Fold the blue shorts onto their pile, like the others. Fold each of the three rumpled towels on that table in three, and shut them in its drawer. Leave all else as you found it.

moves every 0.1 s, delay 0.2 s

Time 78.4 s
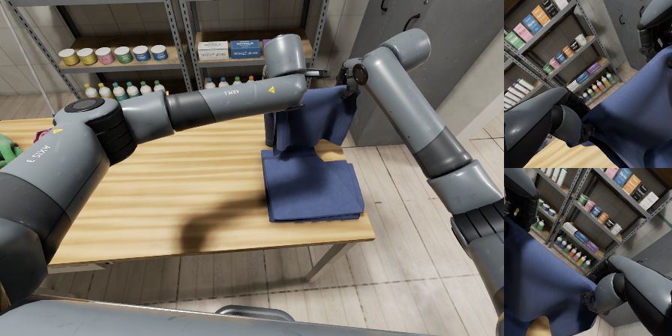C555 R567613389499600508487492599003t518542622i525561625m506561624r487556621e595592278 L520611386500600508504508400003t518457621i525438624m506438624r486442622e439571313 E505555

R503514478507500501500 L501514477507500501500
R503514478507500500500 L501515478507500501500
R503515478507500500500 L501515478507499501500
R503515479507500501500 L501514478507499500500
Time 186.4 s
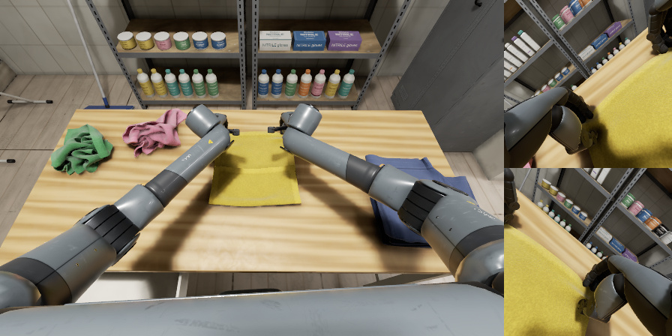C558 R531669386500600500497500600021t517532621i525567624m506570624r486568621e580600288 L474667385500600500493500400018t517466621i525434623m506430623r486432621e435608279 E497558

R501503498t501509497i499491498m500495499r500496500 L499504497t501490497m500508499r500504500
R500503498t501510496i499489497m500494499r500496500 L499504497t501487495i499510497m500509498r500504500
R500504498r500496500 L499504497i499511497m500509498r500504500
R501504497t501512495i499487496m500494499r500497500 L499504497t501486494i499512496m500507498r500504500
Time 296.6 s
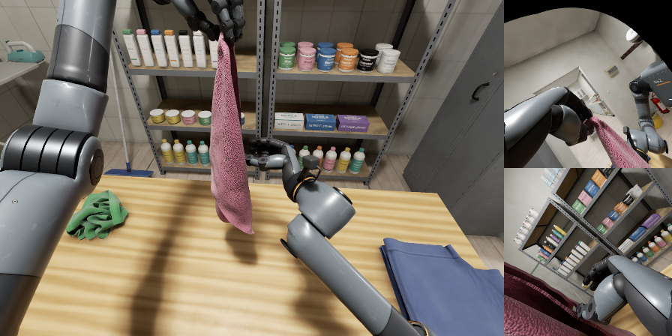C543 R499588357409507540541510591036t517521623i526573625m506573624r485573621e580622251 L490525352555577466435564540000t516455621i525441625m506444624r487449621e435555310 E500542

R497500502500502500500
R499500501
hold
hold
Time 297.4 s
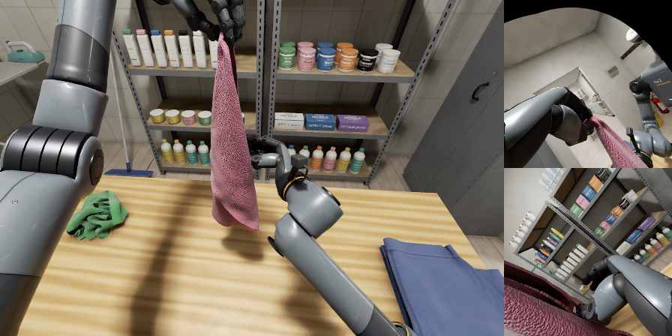C542 R497588359411507545545510589036t517521623i526573625m506573624r485573621e575624252 L490525352555577466435564540000t516455621i525441625m506444624r487449621e435555310 E500542

hold
hold
hold
hold
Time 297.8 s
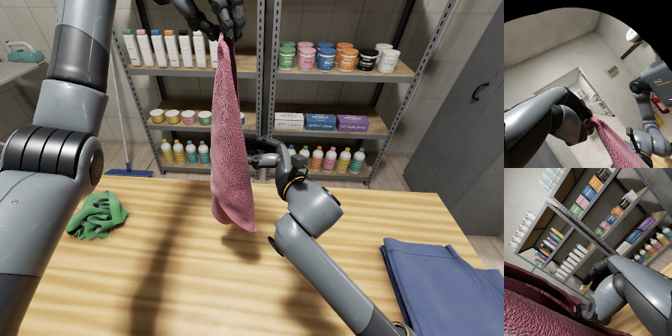C542 R497588359411507545545510589036t517521623i526573625m506573624r485573621e575624252 L490525352555577466435564540000t516455621i525441625m506444624r487449621e435555310 E500542

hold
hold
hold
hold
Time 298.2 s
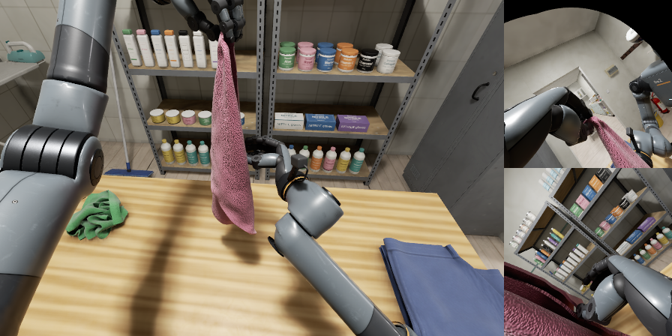C542 R497588359411507545545510589036t517521623i526573625m506573624r485573621e575624252 L490525352555577466435564540000t516455621i525441625m506444624r487449621e435555310 E500542

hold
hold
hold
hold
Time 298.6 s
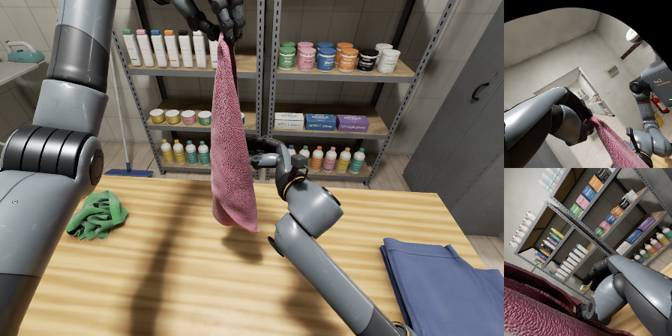C542 R497588359411507545545510589036t517521623i526573625m506573624r485573621e575624252 L490525352555577466435564540000t516455621i525441625m506444624r487449621e435555310 E500542

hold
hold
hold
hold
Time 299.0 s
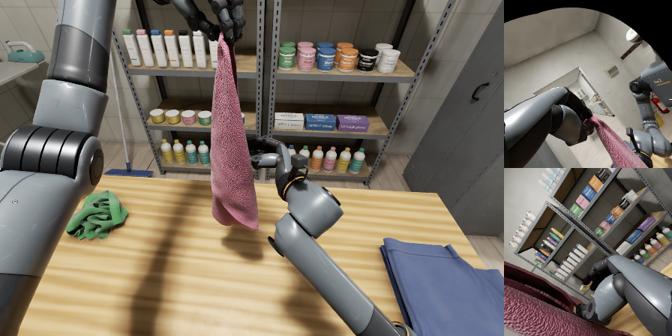C542 R497588359411507545545510589036t517521623i526573625m506573624r485573621e575624252 L490525352555577466435564540000t516455621i525441625m506444624r487449621e435555310 E500542

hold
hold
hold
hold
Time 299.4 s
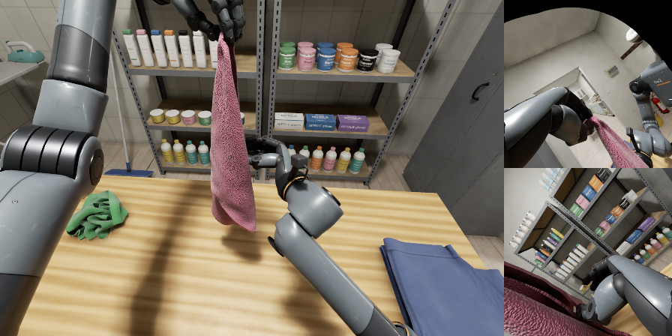C542 R497588359411507545545510589036t517521623i526573625m506573624r485573621e575624252 L490525352555577466435564540000t516455621i525441625m506444624r487449621e435555310 E500542

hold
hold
R500500501500498500500t500499500i500501500m500501500r500501500
R499500502500497500500t500497500i500503500m500503500r500503500
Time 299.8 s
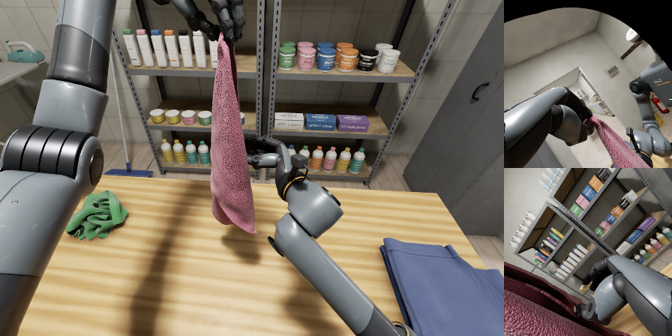C542 R497588359411507545545510589036t517521623i526573625m506573624r485573621e575624252 L490525352555577466435564540000t516455621i525441625m506444624r487449621e435555310 E500542

R499500503500495500500
R499500504500493500500t500497500m500503500
R500500504500492500500t500496500i500503500m500504500r500503500
R500500505500491500500m500503500
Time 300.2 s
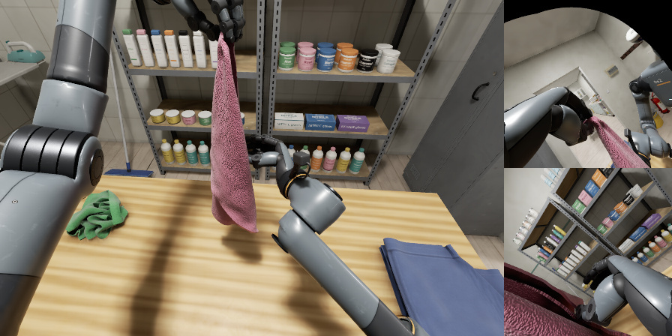C542 R497588360408507539540510591041t517519623i526576625m506575624r485576621e578623254 L490525352555577466435564540000t516455621i525441625m506444624r487449621e435555310 E500542

R499500505500490500500t500495500i500505500m500505500r500505500e526481517
R498500505500490500500t500498500i500502500m500502500r500502500e525479517
R498500504500490500500t500495500i500505500m500505500r500505500e523478517
R498500504500490500500t500498500i500502500m500502500r500502500e521477517
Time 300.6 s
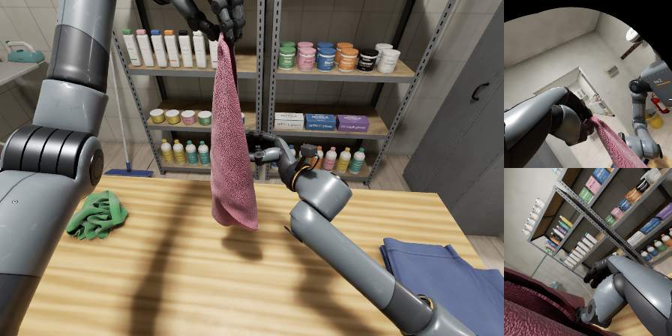C542 R496588361404507526527510596049t517514623i527579625m506580625r484580621e587616260 L490525352555577466435564540000t516455621i525441625m506444624r487449621e435555310 E500542

R498500504500490500500t500494500i500505500m500505500r500505500e520475518
R497500504500490500500t500498500i500502500m500501500r500502500e519472518
R497500504500490500500t500495500i500505500m500505500r500505500e518469519
R497500504500490499500t500498500i500502500m500502500r500502500e516466520
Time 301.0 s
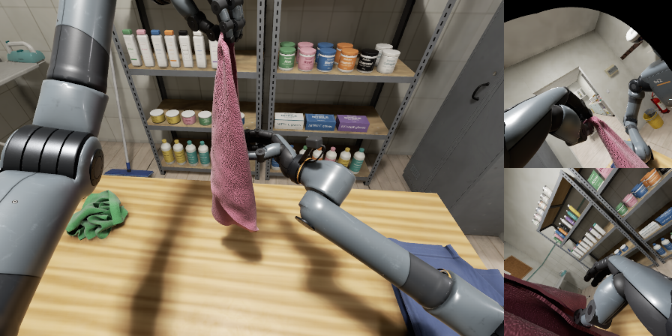C542 R495588363401506511512511599057t516510623i527583625m506584625r484584621e596606267 L490525352555577466435564540000t516455621i525441625m506444624r487449621e435555310 E500542

R496500504500491499500t500495500i500505500m500505500r500505500e514463521
R495500503500491500500t500498500i500501500m500501500r500502500
R496500502500490500500t501495500i500504500m500504500r500504500
R497500502500490500500r500503500
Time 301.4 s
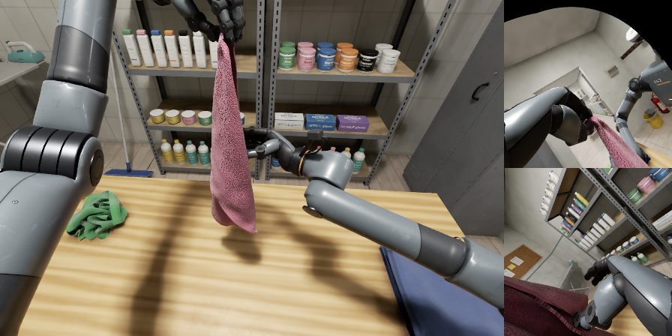C542 R493588364400507497497511599065t516506623i527587625m506588625r484588621e603592276 L490526352555577466435564540000t516455621i525441625m506444624r487449621e435555310 E500542

R497500502500490499500
R496500502500490499500t500499500
R496499501500491499500
R496500500500491500500
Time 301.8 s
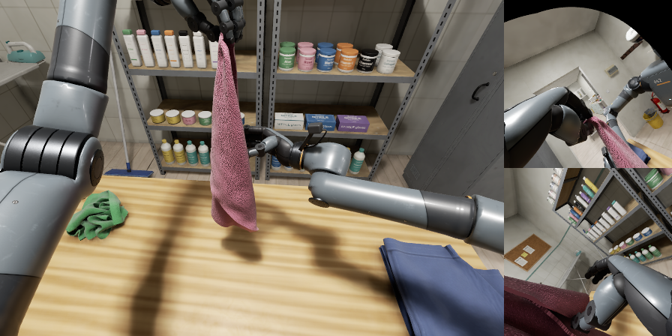C542 R492588365402506482482510598071t517503623i528590625m506590624r483591621e605572286 L490526352555577466435564540000t516455621i525441625m506444624r487449621e435555310 E500542

R496500500500490500500
R495500499500490499500
R496500500500491499500
R496501499500492500500
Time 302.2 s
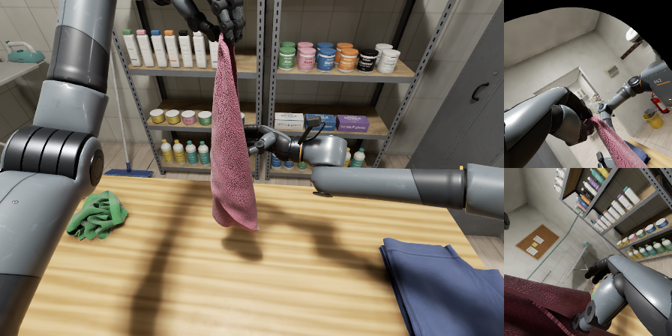C542 R490588365406506468468510594072t517502623i528590625m506591624r483591621e601559293 L490526352555577466435564540000t516455621i525441625m506444624r487449621e435555310 E500542

R497500499500494500500
R498500499500496500500
R499500499
hold
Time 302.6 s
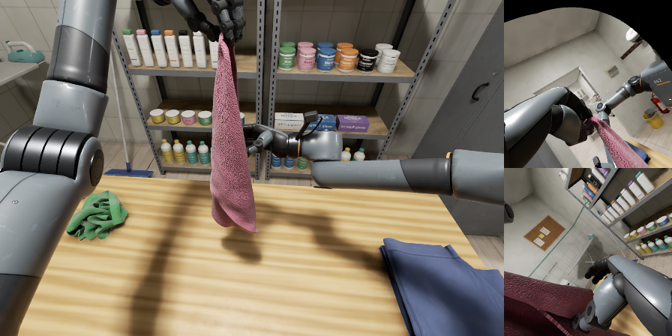C543 R489588364409506459459511591072t517502623i528590625m506591624r483591621e596554297 L490526352555577466435564540000t516455621i525441625m506444624r487449621e435555310 E500542

hold
hold
hold
hold
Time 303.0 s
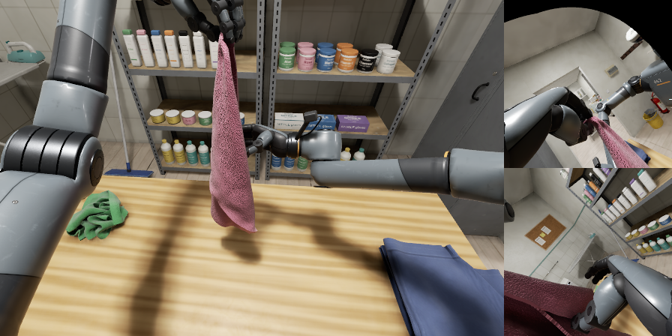C542 R489588364410506457458511590072t517502623i528590625m506591624r483591621e595554298 L490526352555577466435564540000t516455621i525441625m506444624r487449621e435555310 E500542

hold
hold
hold
hold
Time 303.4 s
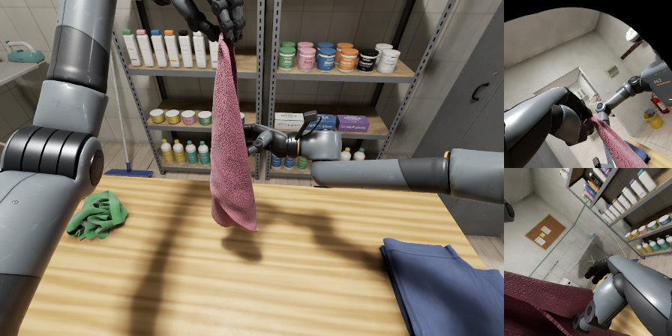C542 R489588364410506457458511590072t517502623i528590625m506591624r483591621e595554298 L490526352555577466435564540000t516455621i525441625m506444624r487449621e435555310 E500542

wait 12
R498500500500496500500
R496500500501493500500t500501500i500499500m500499500r500499500
R495499500501492500500
R496500499500492499500t500502500r500498500
R497500499500492499500t500501500r500499500
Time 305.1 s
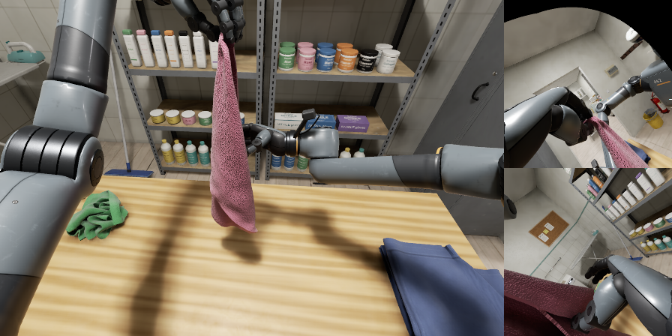C542 R488589364413507451452510587071t517503623i528590625m506590624r483591621e592554299 L490526352555577466435564540000t516455621i525441625m506444624r487449621e435555310 E500542

R498500498500492500500t500501500i500499500m500499500r500499500
R498499498500493500500
R498499498500493500500t500504500i500497500m500497500r500497500
R499500497500493500500i500499500m500499500r501494500
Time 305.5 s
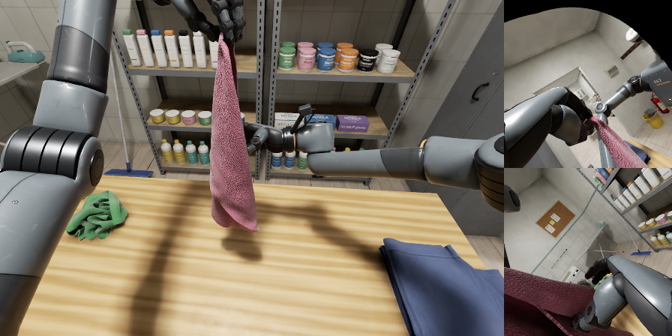C542 R487588363419507441442510581069t517504623i527589625m506590625r484589621e587553303 L490526352555577466435564540000t516455621i525441625m506444624r487449621e435555310 E500542

R500500497500493500500t500510500i500495500m500497500
R500499496500493500500t500504500m500496500
R500499496500494500500t500506500m500498500r500497500
R500499497500496500500t501516499i499490500m500494500r500496500
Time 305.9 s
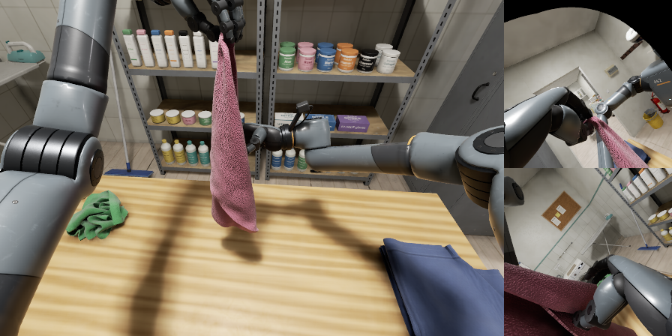C543 R487588361426507433434510574060t517510623i527586625m506587625r484584621e582553305 L490526352555577466435564540000t516455621i525441625m506444624r487449621e435555310 E500542

R501500497500498500500t501528496i499485499m500491499r500495500
R502500497t502529493i499483497m500489498r500495500
R503500497t502524493i499484497m500488498r501492500
R503499497t501510497m500490499r501490500
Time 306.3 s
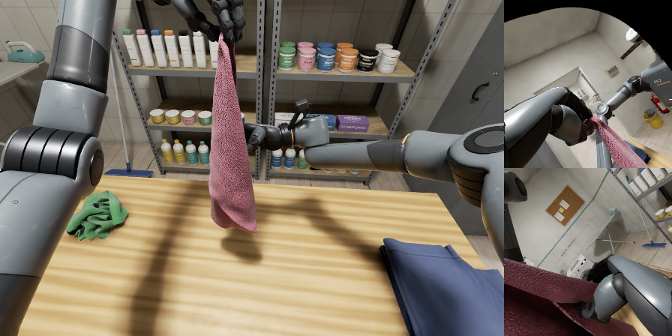C543 R487588360430507429430511571030t518530622i526573624m506579624r484580621e580553305 L490526352555577466435564540000t516455621i525441625m506444624r487449621e435555310 E500542

R503499497t499499502i500496500r501490500
R503499498t499494504i500500501m500497501r501492500
R502500498t499493503m500498501r501494500
R502500499t499493503i500501501r500495500
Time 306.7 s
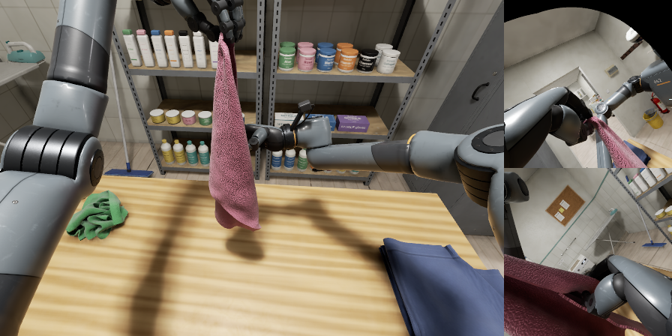C542 R488588359430507429430510571007t519542619i525563623m506568623r485569621e582553305 L490526352555577466435564540000t516455621i525441625m506444624r487449621e435555310 E500542

Rt499494502i500501501r500496500
Rt499495502i500501501
Rr500498500
Rt500498501m500499501
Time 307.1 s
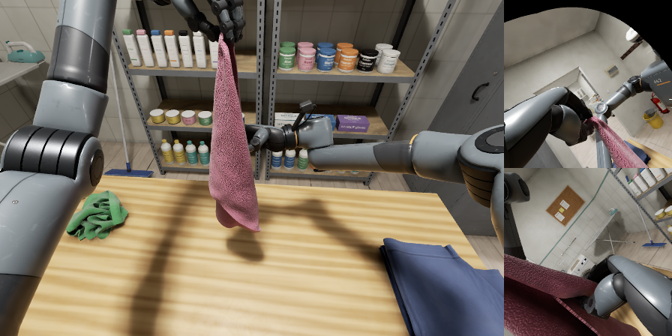C542 R489588359430507429430510571014t518535622i525564624m506567624r486563621e582552304 L490526352555577466435564540000t516455621i525441625m506444624r487449621e435555310 E500542

Rr500498500
hold
Rm500499500
Rr500499500
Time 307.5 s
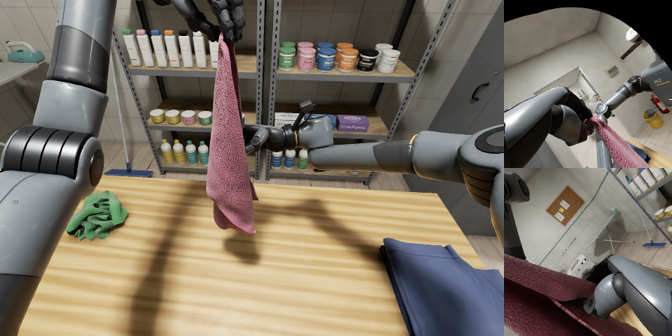C542 R489588359430507429430510571017t517532623i525565624m506566624r486561621e582552304 L490526352555577466435564540000t516455621i525441625m506444624r487449621e435555310 E500542

hold
hold
Rt500499500
hold
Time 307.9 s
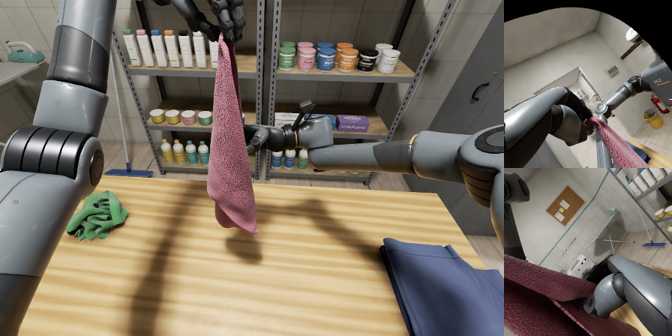C542 R489588359430507429430510571017t517532623i525565624m506565625r486560621e582552304 L490526352555577466435564540000t516455621i525441625m506444624r487449621e435555310 E500542

hold
hold
hold
hold
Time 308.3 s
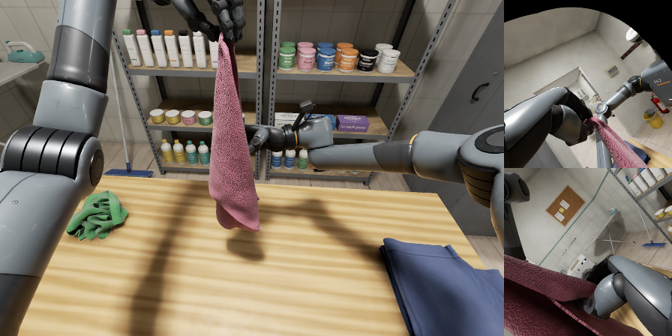C542 R489588359430507429430510571018t517531623i525565624m506565625r486560621e582552304 L490526352555577466435564540000t516455621i525441625m506444624r487449621e435555310 E500542

hold
hold
hold
hold
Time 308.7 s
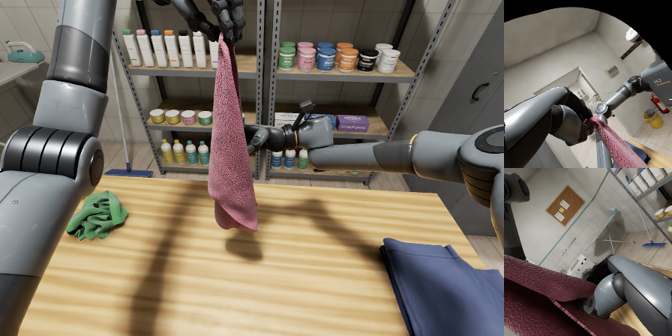C542 R489588359430507429430510571018t517531623i525565624m506565625r486560621e582552304 L490526352555577466435564540000t516455621i525441625m506444624r487449621e435555310 E500542

hold
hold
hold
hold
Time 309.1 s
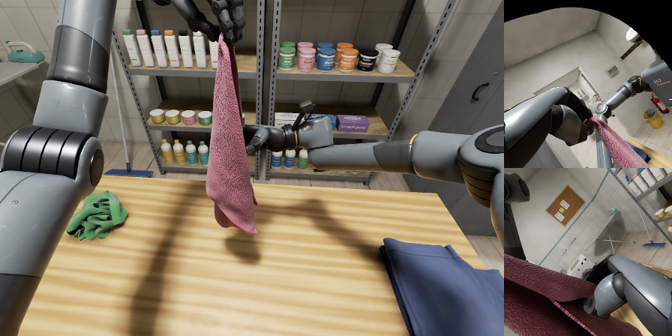C542 R489588359430507429430510571018t517531623i525565624m506565625r486560621e582552304 L490526352555577466435564540000t516455621i525441625m506444624r487449621e435555310 E500542

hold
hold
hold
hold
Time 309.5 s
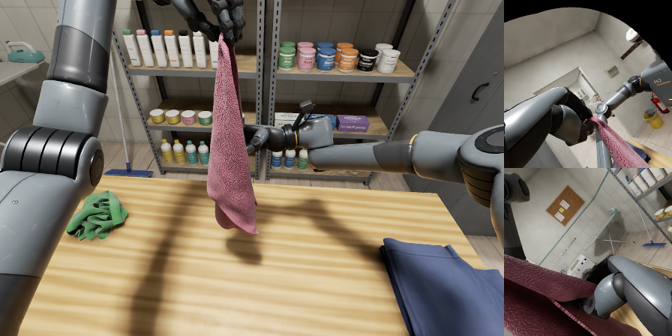C542 R489588359430507429430510571018t517531623i525565624m506565625r486560621e582552304 L490526352555577466435564540000t516455621i525441625m506444624r487449621e435555310 E500542

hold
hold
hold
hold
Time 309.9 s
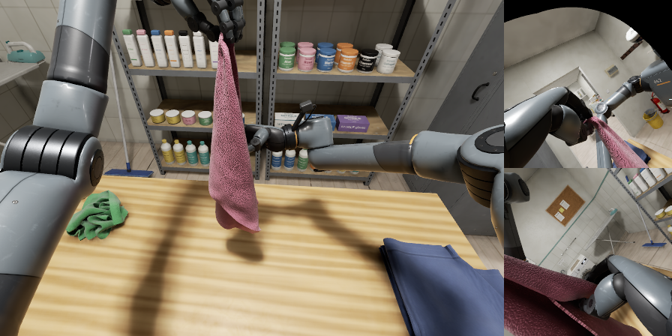C542 R489588359430507429430510571018t517531623i525565624m506565625r486560621e582552304 L490526352555577466435564540000t516455621i525441625m506444624r487449621e435555310 E500542

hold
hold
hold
Rt500498500i500501500m500501500r500503500
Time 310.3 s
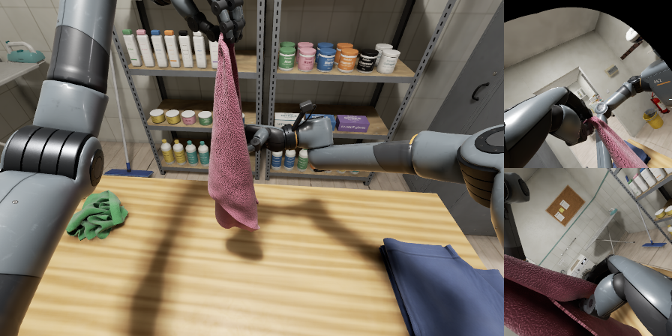C542 R489588359430507429430510571018t517531623i525565624m506565625r486560621e582552304 L490526352555577466435564540000t516455621i525441625m506444624r487449621e435555310 E500542

Rt500496500i500503500m500503500r499507500
Rt500495500r499508500
Ri500503500
Rr500503500
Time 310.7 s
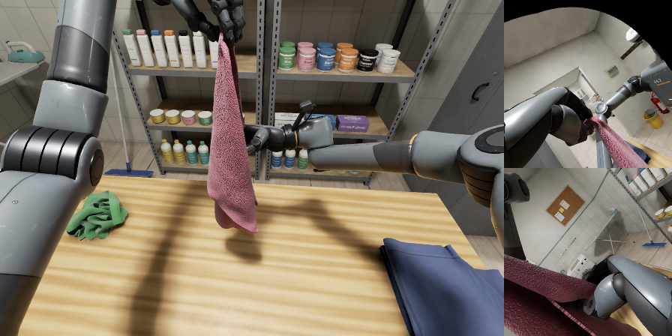C542 R489588359430507429430510571022t517528623i525566624m506567625r486564621e582552304 L490526352555577466435564540000t516455621i525441625m506444624r487449621e435555310 E500542

Rt500502500r500497500
Rt500507499i500497500m500498500r500495500
Rt501512497i500494499m500497499
Rt501515496i499492498m500495498
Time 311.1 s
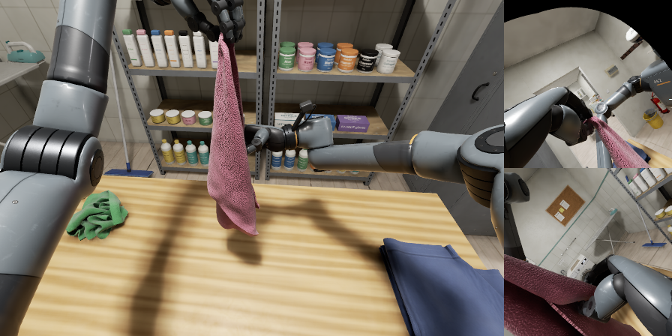C542 R489588359430507429430510571025t517527623i525568624m506568625r486567621e582552304 L490526352555577466435564540000t516455621i525441625m506444624r487449621e435555310 E500542

Rt502519494i499490497m500494498r500498500
Rt502515495i499492498
Rt502515494i499491498m500495499r500498500
Rt502515494i499490497m500494499r500498500
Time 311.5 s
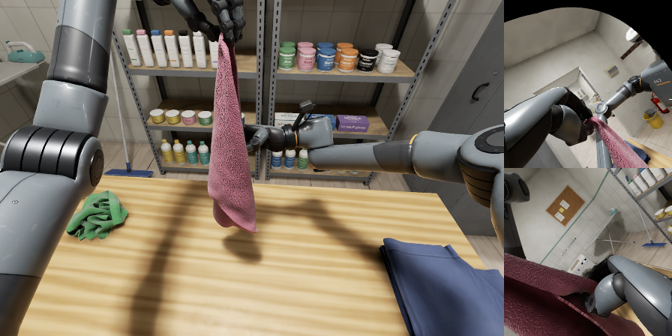C542 R489588359430507429430510571004t518542620i525561623m506563623r486563621e582552304 L490526352555577466435564540000t516455621i525441625m506444624r487449621e435555310 E500542

Rt502516492i499489496m500494498r500497500
Rt502518492i499488496m500493498r500497500
Ri499487496
hold
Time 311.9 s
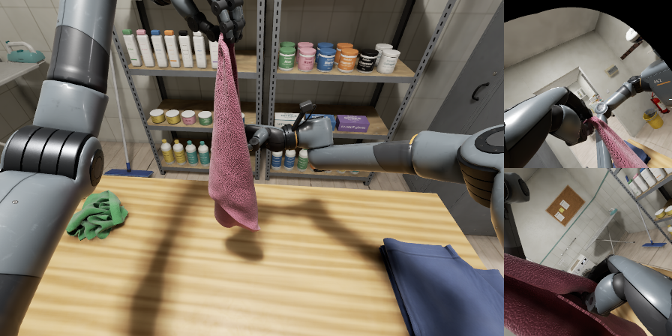C542 R489588359430507429430510571002t518542620i525560623m506561623r486560621e582552304 L490526352555577466435564540000t516455621i525441625m506444624r487449621e435555310 E500542

Rt502519491i499486495m500493498r500498500
Ri499486495
Rr500498500
Rt502520491
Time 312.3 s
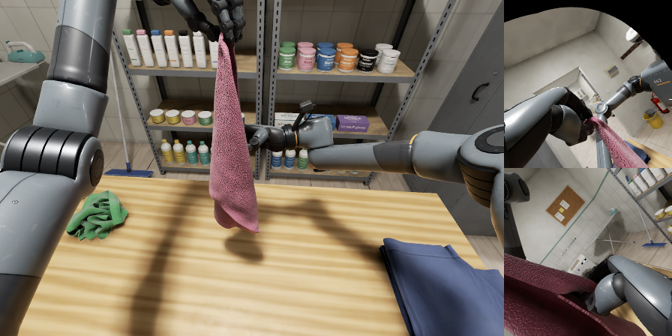C542 R489588359430507429430511571001t518542620i525560624m506560623r486558621e582552304 L490526352555577466435564540000t516455621i525441625m506444624r487449621e435555310 E500542

Ri499485495m500493498
hold
Rm500492497r500499500
Rt503521490i499485494
